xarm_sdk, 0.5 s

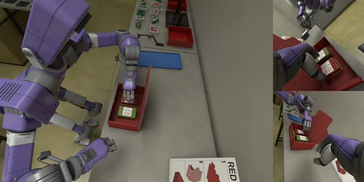R 403 -265 950, 17 22 -96, 60 75 27, 25, tips 15 27 125, 21 67 125, 4 67 125, -13 67 121. L 438 46 890, 13 -3 -99, -4 100 -4, 68, tips 15 -6 125, 21 -88 126, 4 -88 126, -13 -89 122. Base. Camera 515 -350 1528, -5 55 -83, 98 18 6
right.set_servo_cartesian([403.4, -264.5, 949.9, 164.1, -0.3, 141.3])
right.set_gripper_position(221)
right.move_thumb(14.6, 26.8, 124.6)
right.move_index(21.1, 66.7, 125.1)
right.move_middle(4.1, 66.8, 125.3)
right.move_ring(-12.7, 67.2, 121.4)
left.set_servo_cartesian([438.4, 46.1, 889.7, -177.8, 7.3, -177.5])
left.set_gripper_position(598)
left.move_thumb(15.3, -5.7, 124.7)
left.move_index(20.9, -88.0, 125.6)
left.move_middle(4.2, -88.4, 126.0)
left.move_ring(-12.6, -88.8, 121.9)
base.move(0.0, 0.0, 0.0)

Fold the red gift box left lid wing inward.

right.set_gripper_position(225)
right.move_thumb(14.7, 26.5, 124.6)
right.move_index(21.1, 66.9, 125.2)
right.move_middle(4.1, 67.0, 125.4)
left.set_servo_cartesian([438.2, 46.0, 892.1, -177.8, 7.2, -177.5])
left.set_gripper_position(603)
left.move_thumb(15.3, -5.9, 124.7)
left.move_index(20.8, -88.2, 125.6)
left.move_middle(4.3, -88.6, 126.0)
left.move_ring(-12.6, -89.0, 121.9)
base.move(-9.4, -2.0, 0.2)
